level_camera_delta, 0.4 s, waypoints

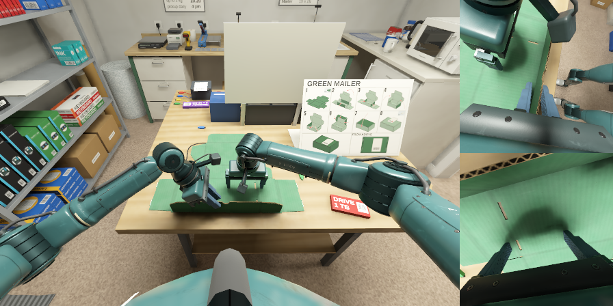R 54 544 423, 0 98 17, -100 0 1, 105. L -41 497 327, 50 87 0, 0 -1 -100, 19. Base. Head 0 43. Camera 561, 0 68 73, 100 0 0

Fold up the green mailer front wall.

R503512499499499499501 L506499536500499500515 B500500500
